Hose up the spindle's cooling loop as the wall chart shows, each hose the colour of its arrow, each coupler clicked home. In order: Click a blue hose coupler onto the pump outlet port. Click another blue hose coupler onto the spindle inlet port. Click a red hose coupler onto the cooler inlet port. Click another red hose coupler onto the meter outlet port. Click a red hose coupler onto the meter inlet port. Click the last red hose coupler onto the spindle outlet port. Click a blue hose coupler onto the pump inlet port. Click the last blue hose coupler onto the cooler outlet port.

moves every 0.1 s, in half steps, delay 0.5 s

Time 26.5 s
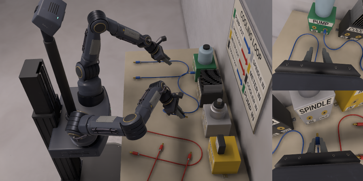C546 R544831516556582491478504402014e482765451 L533816610564576509514500401032e440720582

R528504499
hold
hold
hold
hold
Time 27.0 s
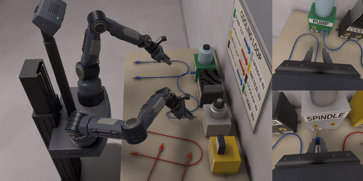C546 R556834516564577500499501400014e483770449 L533816610564576509514500401032e440721582

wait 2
R502500504499500502500
R505500506
R508500506
R510498503
R513498500500498500500
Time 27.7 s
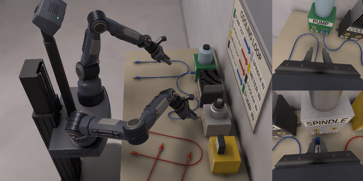C546 R560835516564577501500501400014e484772450 L533816610564576509514500401032e440721582

R516498499
R516498499
R514498501
R516498499
R518498499
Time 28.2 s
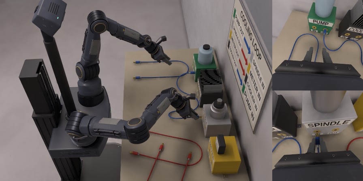C546 R562835517563577500500501400014e485772452 L533816610564576509514500401032e440721582

R518498499
R518498499
R521498498e506512505
R523498500e506514505
R518498499
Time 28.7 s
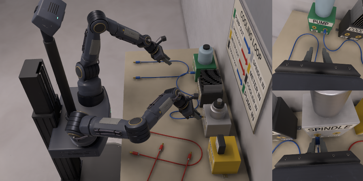C546 R566835517563578501501501400014e486773453 L533816610564576509514500401032e440721582

R521498498
hold
hold
R511498498
R503498500
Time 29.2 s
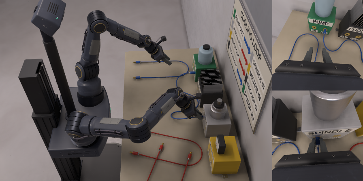C546 R568835517561579501500500400014e487775454 L533816610564576509514500401032e440721582

R498498499
R496496499
hold
hold
hold
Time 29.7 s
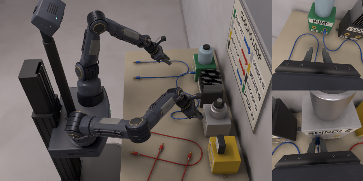C546 R568835517561579501500500400014e487775454 L533816610564576509514500401032e440721582

hold
R497496500498500499518
hold
hold
hold
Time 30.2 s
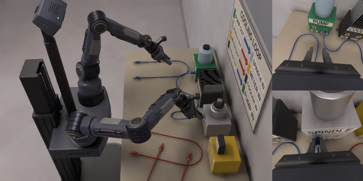C546 R568835517563578501501501400014e487774453 L533816610564576509514500401032e440721582

hold
hold
Re499490504
R497500500e494464518
Re487440530
Re483434540
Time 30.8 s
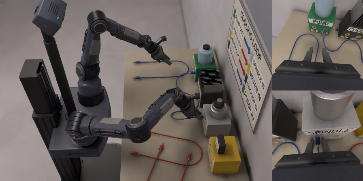C546 R567835517563578500501500400032e487774453 L533816610564576509514500401032e439721582

Re483440542
Re484446545
Re484450548
Re484456548
Re484460551
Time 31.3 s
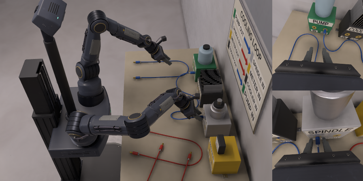C546 R567835517563577500501500400032e485767457 L533816610564576509514500401032e440720582

Re484466551
Re485470554
Re485474554
Re486478552
Re486482552
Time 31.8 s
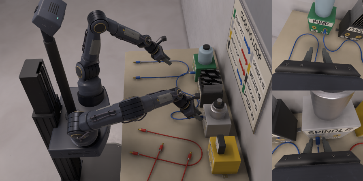C546 R567835517563577500501500400032e480753468 L533816610564576509514500401032e440721582

Re486484552
Re488488549
Re489492544
Re490496543
Re490498540
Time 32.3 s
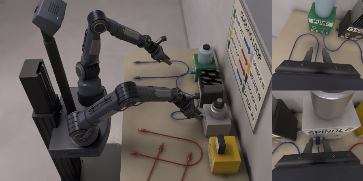C546 R567835517563577500501500400032e476745482 L533816610564576509514500401032e440721582

Re491498538
R490490500500500500497e486492532
R470474500e471476516
R448458496501500498500e452460501
R434450485500496493500
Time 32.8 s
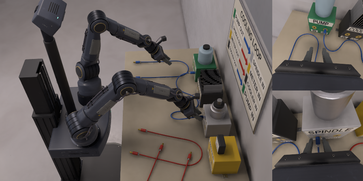C546 R567835517563577500500500400032e472742494 L533816610564576509514500401032e440720582

R427450470501492486500
R424454455501486478500
R421460445502480477500
R419466439502474477500
R424474438502470481500
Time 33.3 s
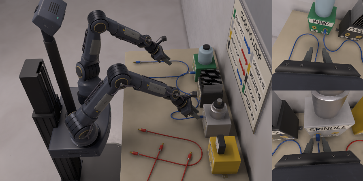C546 R562831517564577501501500400029e465736500 L533816610564576509514500401032e440721582

R431486438501466488500
R438494443500462493500
R444500448501462496500
R446504452500460500500
R452508457498462503500
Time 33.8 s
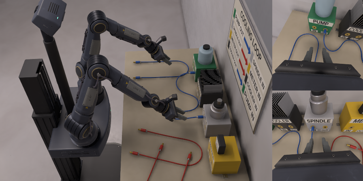C546 R543819506575565512515501401029e445724501 L533816610564576509514500401032e440721582

R455512456495462504500
R460518460492462507500
R466520462491462508500
R469522464491462508500
R471524466490462507500
